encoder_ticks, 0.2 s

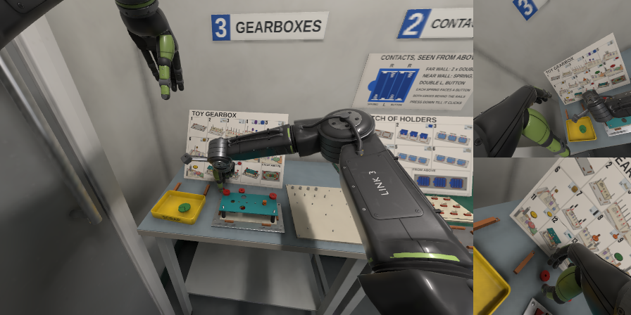R joints 114 31 -124 89 73 -65 86, 601 -207 27, -2 -2 -100, 92 -40 -1, 39, tips 15 20 124, 24 74 126, 7 74 125, -10 40 66, -22 39 60. L joints 132 -10 -82 32 96 -92 27, 523 -82 390, -1 0 -100, -94 34 1, 96, tips 15 12 123, 21 -106 124, 4 -106 125, -13 -107 121, -28 -104 102. Torso joints 258. Base. Camera 105 -40 445, 79 -37 -50, -42 -91 0
3346,2404,642,3064,2874,1307,3029,39,15,20,124,24,74,126,7,74,125,-10,40,66,-22,39,60,3548,1939,1120,2410,3143,1005,2353,96,15,12,123,21,-106,124,4,-106,125,-13,-107,121,-28,-104,102,258,0,0,2048

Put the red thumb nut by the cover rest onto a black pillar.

3344,2404,642,3064,2871,1308,3034,39,14,19,124,24,74,125,7,74,125,-10,41,65,-21,39,60,3548,1939,1120,2410,3143,1005,2354,96,15,12,123,21,-106,124,4,-106,125,-13,-106,121,-28,-103,103,258,0,0,2048
